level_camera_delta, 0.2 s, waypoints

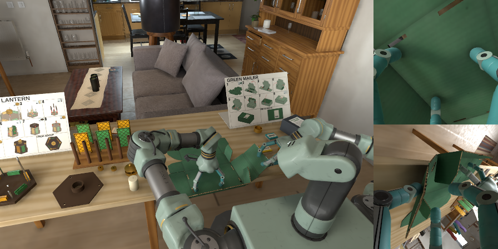R 343 695 758, -71 70 -4, -70 -71 -4, 45, tips 0 -31 147, 26 15 147, -26 15 147. L 95 788 725, 0 100 -1, -27 1 96, 111, tips 0 64 147, 55 -32 146, -55 -32 146. Base. Camera 1605, 1 56 83, 100 -1 0

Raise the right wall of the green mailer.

R461465488498485509499t500501500i501500499m500500500 L500508499498500499499t500501500i497500501m502500500 B500500500
